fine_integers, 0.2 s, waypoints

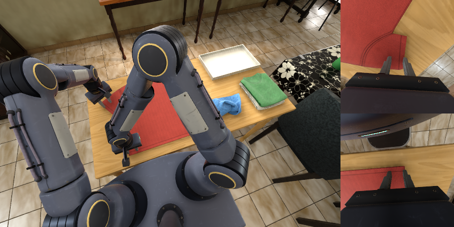R 271 83 30, 0 0 -100, 0 100 0, 31. L 568 159 30, 0 0 -100, -51 86 -1, 32. Base. Camera 35 -21 725, 45 -16 -88, -33 -94 0
27090,8306,2967,-13,31411,-35,3102,56838,15918,3019,-8219,30301,-85,3198,0,0,0

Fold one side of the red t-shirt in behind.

27024,8117,1367,2,31425,17,3102,56838,15918,1419,-8681,30214,-57,3198,0,0,0
